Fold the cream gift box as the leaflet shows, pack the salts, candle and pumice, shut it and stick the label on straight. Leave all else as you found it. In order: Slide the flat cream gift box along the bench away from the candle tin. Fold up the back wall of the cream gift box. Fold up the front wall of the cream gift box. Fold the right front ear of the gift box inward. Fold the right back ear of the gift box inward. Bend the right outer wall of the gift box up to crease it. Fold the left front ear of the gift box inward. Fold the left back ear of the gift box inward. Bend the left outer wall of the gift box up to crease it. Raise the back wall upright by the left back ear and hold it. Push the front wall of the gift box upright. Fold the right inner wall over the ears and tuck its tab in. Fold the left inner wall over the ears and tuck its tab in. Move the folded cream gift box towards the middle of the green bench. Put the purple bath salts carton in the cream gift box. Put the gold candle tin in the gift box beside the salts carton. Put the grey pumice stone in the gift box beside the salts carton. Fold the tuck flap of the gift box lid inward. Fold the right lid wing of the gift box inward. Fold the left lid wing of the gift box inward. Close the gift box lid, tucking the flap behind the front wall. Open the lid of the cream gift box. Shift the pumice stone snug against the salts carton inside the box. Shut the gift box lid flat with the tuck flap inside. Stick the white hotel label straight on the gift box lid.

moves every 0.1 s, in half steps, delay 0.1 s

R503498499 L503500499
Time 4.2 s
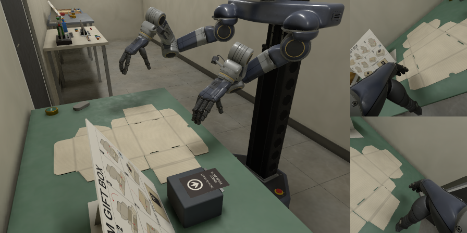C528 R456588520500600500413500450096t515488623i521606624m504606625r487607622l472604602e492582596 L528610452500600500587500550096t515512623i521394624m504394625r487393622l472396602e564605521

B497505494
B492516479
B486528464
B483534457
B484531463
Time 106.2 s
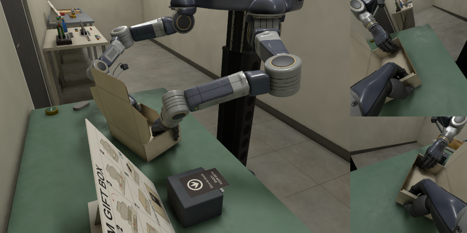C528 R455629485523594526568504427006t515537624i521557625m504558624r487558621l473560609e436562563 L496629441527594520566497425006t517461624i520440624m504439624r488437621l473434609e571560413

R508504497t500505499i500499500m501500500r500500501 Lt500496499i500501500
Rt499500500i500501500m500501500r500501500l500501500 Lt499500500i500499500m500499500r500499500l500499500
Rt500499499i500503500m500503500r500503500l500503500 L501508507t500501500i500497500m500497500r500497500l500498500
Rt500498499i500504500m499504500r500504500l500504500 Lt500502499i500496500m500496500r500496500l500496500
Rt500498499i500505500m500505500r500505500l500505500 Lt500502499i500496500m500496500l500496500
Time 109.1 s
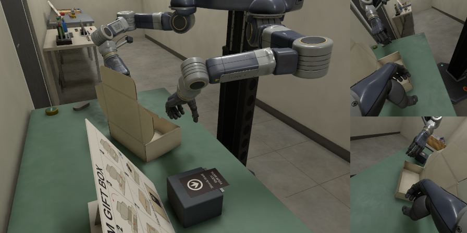C528 R447600501512599510544504410023t515528624i521566626m504566625r487566621l472568609e438546590 L511603441526595519566497425062t515491624i521414625m504414625r488415622l473414609e587547411

R456438583487538520500e571468606 L533482499
R465454563491530516500e560476577 Ll500499500
R484478530497514507500 Ll500498500
R498496505499502502500
hold
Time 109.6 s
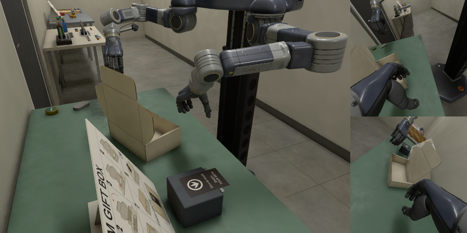C528 R438589516500600500521500402023t515528624i521566626m504566625r487566621l472568609e453538614 L517600441526595519566497425071t515497624i521410625m504410625r488410622l473409609e595544412

L503500499
B500502499
B501506496
B502513491
B504521486
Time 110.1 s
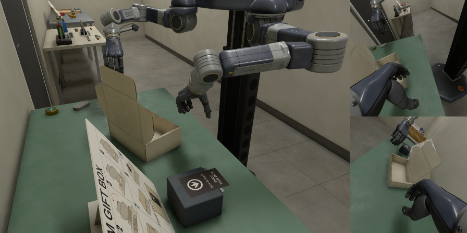C528 R439589515500600499520499402023t515528624i521566626m504566625r487566621l472568609e456539613 L517600440527595519565496424071t515497624i521410625m504410625r488410622l473410609e595544409

B505529481
B506535477
B507540473
B508546469
B509551466
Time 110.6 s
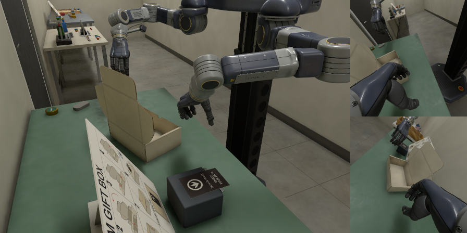C528 R447589509500600500512500401023t515528624i521566626m504566625r487566621l472568609e469539607 L519600428528594517559497419071t515497624i521410625m504410625r488410622l473410609e594544395

B511556463
B512560460
B512563457
B513565456
B513568455
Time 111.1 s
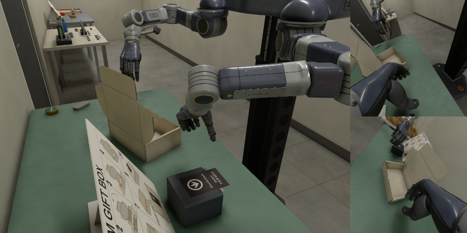C528 R460589498500600500497500400023t515528624i521566626m504566625r487566621l472568609e496539592 L519600406530594512546497411071t515497624i521410625m504410625r488410622l473410609e588544363

B514569454
B514570453
B514569453
B513569454
B513567455
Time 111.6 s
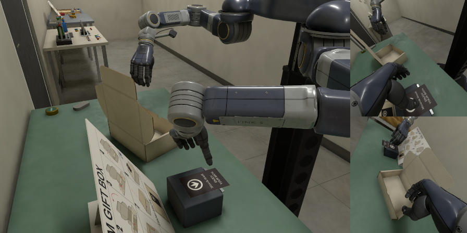C528 R472589482499600500479500402023t515528624i521566626m504566625r487566621l472568609e524539568 L514600381532594507529497404071t515497624i521410625m504410625r488410622l473410609e575544327

B513565456
B512561458
B511558461
B510554464
B509549468
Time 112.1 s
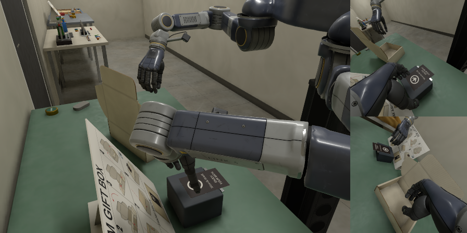C528 R481589466499600500463500407023t515528624i521566626m504566625r487566621l472568609e547539542 L507600359533594502514497401071t515497624i521410625m504410625r488410622l473410609e557544295

B508543471
B507537475
B505531479
B504525484
B503518488
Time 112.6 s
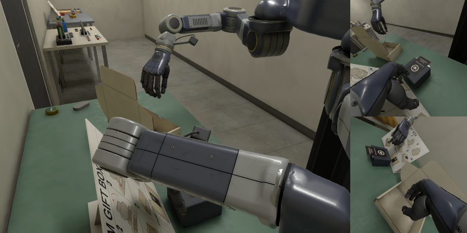C528 R485589455500600500454500411023t515528624i521566626m504566625r487566621l472568609e559539523 L500600347533594498504497400071t515497624i521410625m504410625r488410622l473410609e543544277

B502510493
hold
hold
hold
hold
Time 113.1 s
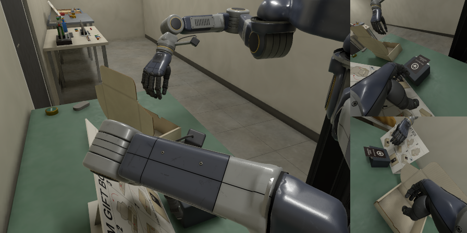C528 R486589454499600500453500412023t515528624i521566626m504566625r487566621l472568609e562539519 L499600345533594498502497400071t515497624i521410625m504410625r488410622l473410609e540544273

hold
L501492494500498500500
L489456480498492504500
L477416463497484507500e525452489
L471402448497478507500e532446488
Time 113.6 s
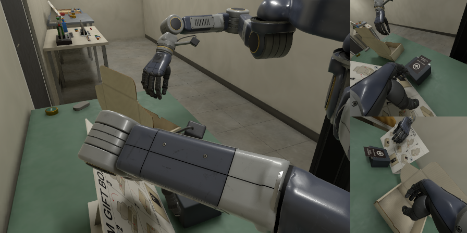C528 R486589453500600500453500412023t515528624i521566626m504566625r487566621l472568609e562539519 L496591341530595498509496400071t515497624i521410625m504410625r488410622l473410609e543539272

L471406439497478507500e530452492
L466414428499480508500e529458493
L463424420499480508500e522480495
L463436411497478507500e513500495
L462450404497478507500e505496498
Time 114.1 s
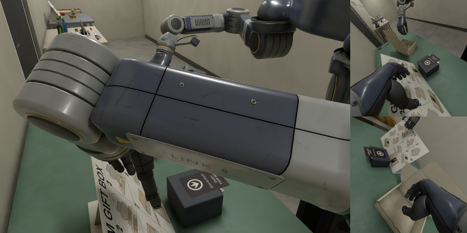C528 R486589453500600500453500412023t515528624i521566626m504566625r487566621l472568609e562539519 L486568320523597502529495405071t515497624i521410625m504410625r488410622l473410609e550531270

L460466399497480507500e502490501
L459484396495480506500e495498502
L458506398495480506500
L456526402497480507500
L458548409497480507500
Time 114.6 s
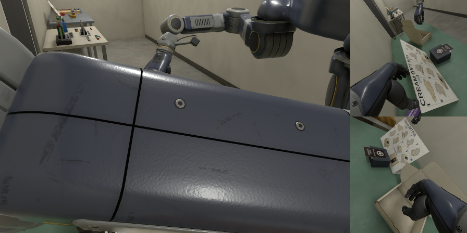C528 R486589453499600500453500412023t515528624i521566626m504566625r487566621l472568609e562538519 L475565295517599503546495411071t515497624i521410625m504410625r488410622l473410609e550531269

L461566417496478509500
L461582430496478509500
L462592443496480509500
L463600459494480508500e488548503
L466606474494480508500e498546504
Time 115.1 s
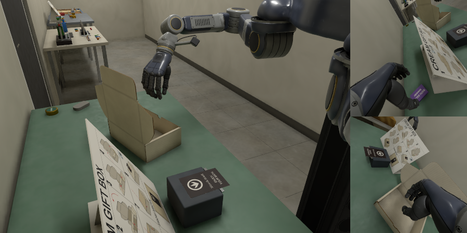C528 R486589453499600500453500412023t515528624i521566626m504566625r487566621l472568609e562539519 L463589274508600503565497424071t515497624i521410625m504410625r488410622l473410609e546545270

L469608486496480509500
L472610499496478509500
L473612512496478509500
L478602521497480507500e507554510
L488562517498488505500e502528505
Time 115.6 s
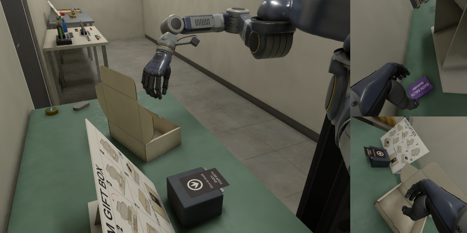C528 R486589453499600500453500412023t515528624i521566626m504566625r487566621l472568609e562539519 L455619274501600501579499439071t515497624i521410625m504410625r488410622l473410609e547560272

L497518507
hold
hold
hold
hold
L503522499500494500500
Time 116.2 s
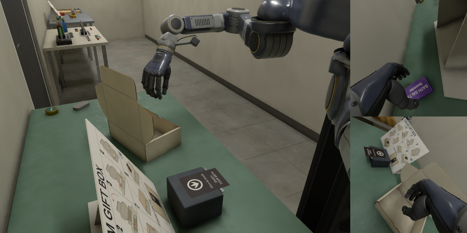C528 R486589453499600500453500412023t515528624i521566626m504566625r487566621l472568609e562539519 L454622274500600500580500440071t515497624i521410625m504410625r488410622l473410609e547561272

L503544499500490500500
L504554500500492500500
L503550499
L502536501
L501520503
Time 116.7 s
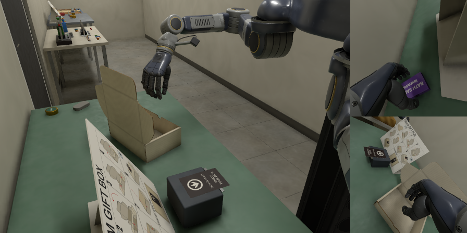C528 R486589453499600500453500412023t515528624i521566626m504566625r487566621l472568609e562539519 L454633274500600500583500444071t515497624i521410625m504410625r488410622l473410609e548567274

L502508501
hold
hold
Lt500495500i500505500m500504500r500504500l499504500
Lt500494500i500506500m500505500l499504500
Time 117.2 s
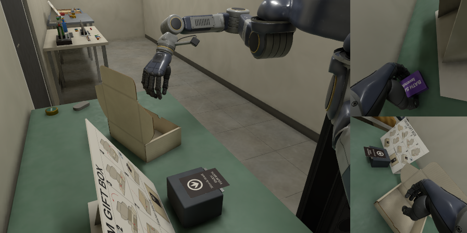C528 R486589453499600500453500412023t515528624i521566626m504566625r487566621l472568609e562539519 L454635274500600500583500444070t515496624i521411625m504410625r488410622l473411609e547569275

Lt500494500i500506500m500505500r500504500l499503500
Lt500495500i500506500m500505500r500505500l499499499
Lt500495500i500505500m500505500l499497498
Lt500496500i500505500m500505500r500505500l499496498
Lt500496500i500505500m500505500r500505500l499492498
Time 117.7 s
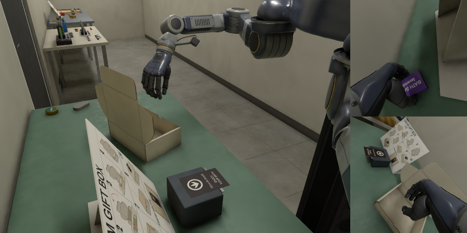C528 R486589453499600500453500412023t515528624i521566626m504566625r487566621l472568609e562539519 L454636274500600500583500444054t515488624i521420625m504418625r488417622l473418611e547569274

Lt500501500i500500501m500505500r500505500
Lt500499500i500501500m499500500r500506500
Lt500493500i500502500r500500499l500498499
L502500501t500487499i500505499m500501499r500502499
Lt500485498i500506499m500503499
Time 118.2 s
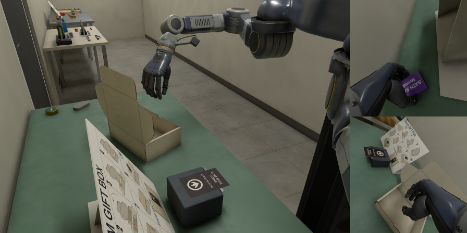C528 R486589453499600500453500412023t515528624i521566626m504566625r487566621l472568609e562539519 L454635274500600500583500444052t515488624i521421626m504420625r488421622l472410609e547569274

Lt500487499i500507499l500502501
Lt500487499i500508499m500504500
hold
Ll500499500
hold
L505492498
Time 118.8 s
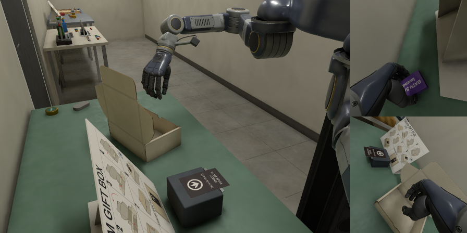C528 R486589453499600500453500412023t515528624i521566626m504566625r487566621l472568609e562539519 L454636274500600500583500444050t516487624i521422625m504421625r488421621l472412610e547569275

L520458485500504500500e515476485
L536420472502510501500e529458474
L553404465501516503500e539456471
L562406464500518500500e541460477
L566410466500518500500e542458479
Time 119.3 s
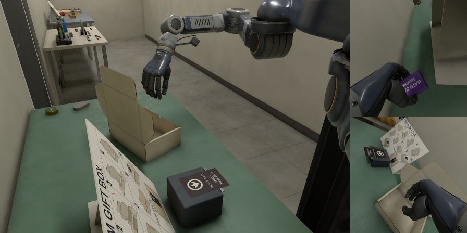C528 R486589453499600500453500412023t515528624i521566626m504566625r487566621l472568609e562539519 L463619268499600500578500437050t516487625i521422625m504421625r488421621l472412609e554562270

L568410471500518500500e543458482
L570408481501518498500e543462487
L570408490501518498500e544458489
L572410500500518500500e546458490
L572410510500520500500e544462494
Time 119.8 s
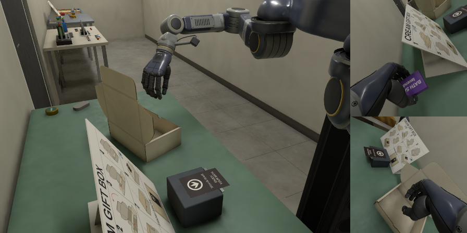C528 R486589453500600500453500412023t515528624i521566626m504566625r487566621l472568609e562539519 L482595262500600500566500425050t516487625i521422625m504421625r488421621l472412609e567551265

L571412527501518498500e545462496
L568418544501518498500e550466501
L562428563501518498500e543474502
L552438580500518500500e536480503
L540456597502518501500e527484503
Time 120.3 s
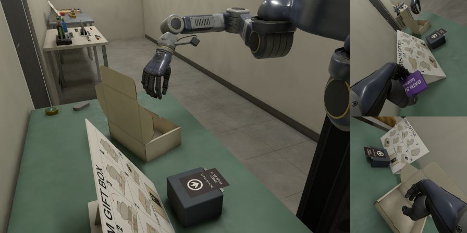C528 R486589453500600500453500412023t515528624i521566626m504566625r487566621l472568609e561538519 L499573274500600499552500414050t516487625i521422625m504421625r488421621l472412609e581541265

L529470607503518499500e514488502
L516482610501518498500e494494499
L508494613500518500500e481498498
L501504615502518501500e470496498
L495510614502518501500e455496497
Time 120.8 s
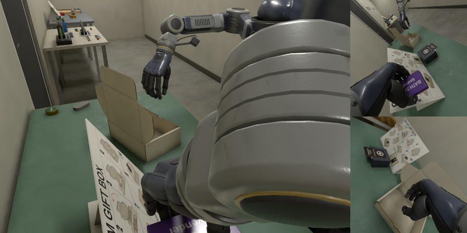C528 R486589453500600500453500412023t515528624i521566626m504566625r487566621l472568609e561539519 L504569306500600499535499406050t516487625i521422625m504421625r488421621l472412609e582538265

L489518613502518501500e439498499
L485522612502518501500e429498501
L480526607502518501500e419502505
L479530607502518501500e412502511
L475534605502518501500e403502520
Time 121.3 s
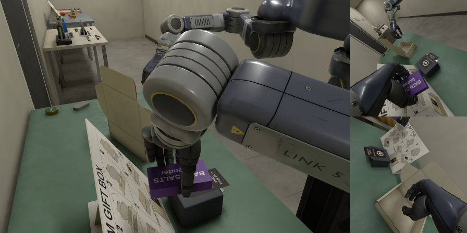C528 R486589453499600500453500412023t515528624i521566626m504566625r487566621l472568609e561538519 L500574334500600500519500402050t516487625i521422625m504421625r488421621l472412609e567537265

L471536603500518500500e397502529
L468540602500518500500e392510540
L469540594502516501500e403512544
L480524555501510503500e443512529
L494506517e483504510
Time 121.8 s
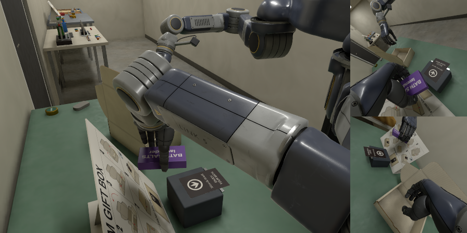C528 R486589454500600500453500412023t515528624i521566626m504566625r487566621l472568609e561539519 L492585360501600500503500400050t516487625i521422625m504421625r488421621l472412609e539539274

Le501504498
hold
hold
hold
hold
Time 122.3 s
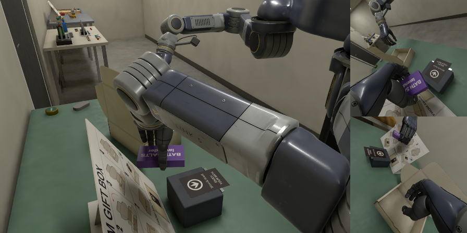C528 R486589453499600500453500412023t515528624i521566626m504566625r487566621l472568609e562539519 L491585361500600500503500400050t516487625i521422625m504421625r488421621l472412609e537540275

L501498498
L501498498
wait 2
B500498501
B499493504
B498487509
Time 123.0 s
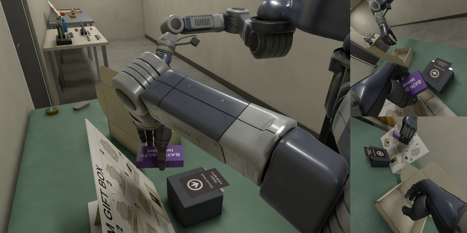C528 R486589453499600500453500412023t515528624i521566626m504566625r487566621l472568609e561539519 L491585361500600500503500400050t516487625i521422625m504421625r488421621l472412609e537540275

L503498503 B497480514
B497473518
B496466522
B495460526
B495455530
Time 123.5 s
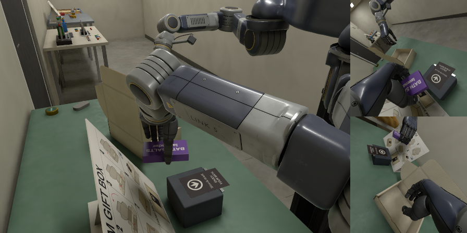C528 R484589459499600500458500409023t515528624i521566626m504566625r487566621l472568609e555539529 L494585367500600500509500400050t516487625i521422625m504421625r488421621l472412609e545540284

B495450534
B494446537
B494442540
B494438542
B493435544
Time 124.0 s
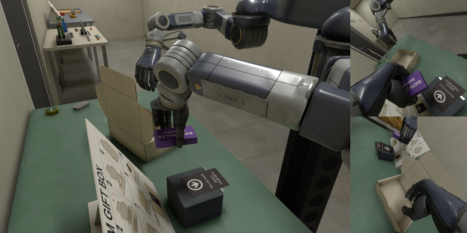C528 R477589473499600500471500404023t515528624i521566626m504566625r487566621l472568609e539539551 L499585383500600500522500402050t516487625i521422625m504421625r488421621l472412609e561540307

B493433545
B493432546
B493431546
B493431546
B493432546
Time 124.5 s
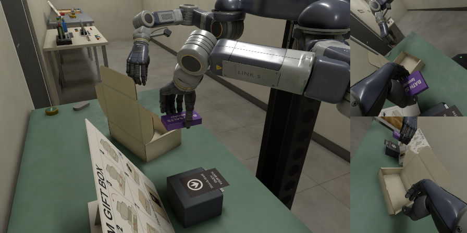C528 R466589489500600500488500401023t515528624i521566626m504566625r487566621l472568609e513539577 L503585404500600500538500408050t516487625i521422625m504421625r488421621l472412609e577540340

B494433546
Lt499487498m500504499r501502500 B494435544
B494438542
B493441539
B494445537
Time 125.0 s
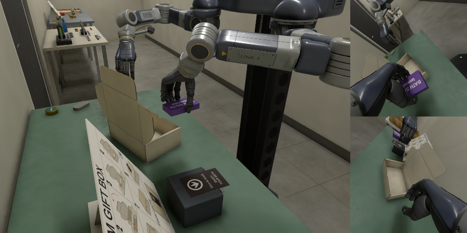C528 R450589503500600500506500400023t515528624i521566626m504566625r487566621l472568609e478539600 L503585427500600500555500416050t515487624i521422625m504421625r488421622l472412609e588540381

B494450534
B495455531
B496461527
B496467522
B496473518
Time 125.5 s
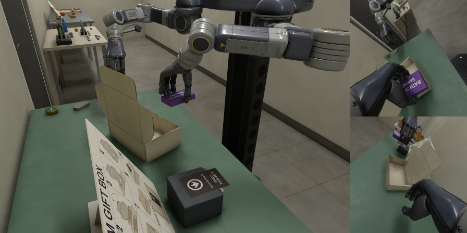C528 R439589511500600499518500402023t515528624i521566626m504566625r487566621l472568609e456539609 L501585442500600500564500424050t515487624i521422625m504421625r488421622l472412609e590540404

B497479514
B498486510
B499493504
hold
hold
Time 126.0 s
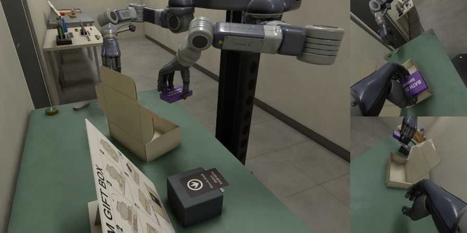C528 R436589514500600499522500402023t515528624i521566626m504566625r487566621l472568609e450538612 L500585447500600500567500426050t515487624i521422625m504421625r488421622l472412609e591540411

hold
hold
hold
L468520517
L439542529t501487498i499507499r499502500
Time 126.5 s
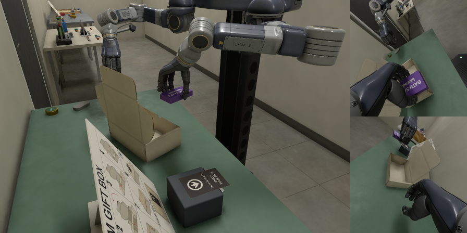C528 R436589513500600500522500402023t515528624i521566626m504566625r487566621l472568609e450539612 L499586446500600500567500426050t515487624i521422625m504421625r488421622l472412609e588540410

L426552537e415518495
L426552537e418512498
L428552538
L431552537
L434556534
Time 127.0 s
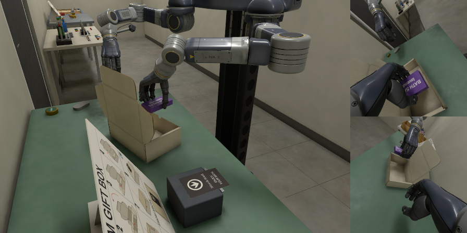C528 R436589513500600500522500402023t515528624i521566626m504566625r487566621l472568609e450539612 L480599455501600500567500426050t516487624i520422625m503421625r487421622l472412609e569544410

L440556530e433528518
L465534519
hold
L503498499
hold
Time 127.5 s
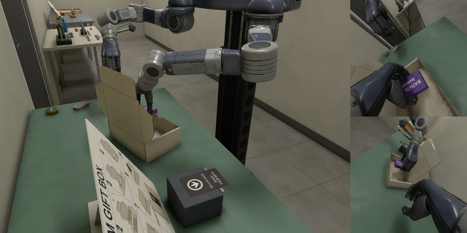C528 R435589513500600500522500402023t515528624i521566626m504566625r487566621l472568609e451539612 L468610461500600500567500426050t516487624i520422625m503421625r487421622l472412609e555550413

L503504499
L503536499t499487499r501502500
L503570499e495538506
L502586501e493548510
L502584501e494552513
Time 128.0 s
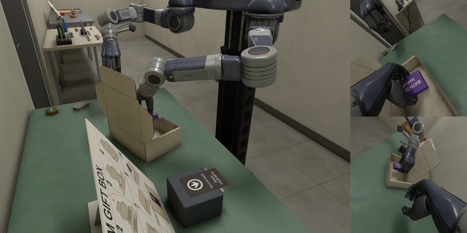C528 R436589513500600500522500402023t515528624i521566626m504566625r487566621l472568609e451539612 L468618461500600500567500426050t515487624i520422625m503421625r488421622l472412609e555554414

L504564502e495538511
L504538500
L503522499
L502514501t500490499i500505500m501503499r500502500
L502506501t500497500i500502500m500501500r500501500
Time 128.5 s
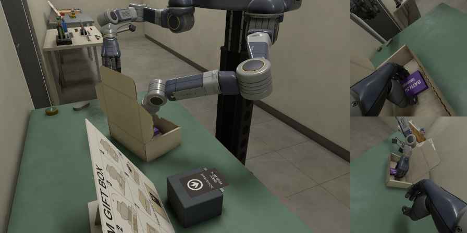C528 R436589513500600500522500402023t515528624i521566626m504566625r487566621l472568609e451538612 L468634461500600500567500426050t515487624i520422625m503421625r488421622l472412609e554564416

Lt500501500i500499500m500499500r500499500
L503498499t500502500i500498500m500498500r500498500l500498499
Lt500503500i500497500m500496500r500496500l500496499
Lt500504500i500496500m500496500r500495500l500495498
Lt500503500i500495500m500496500r500495500
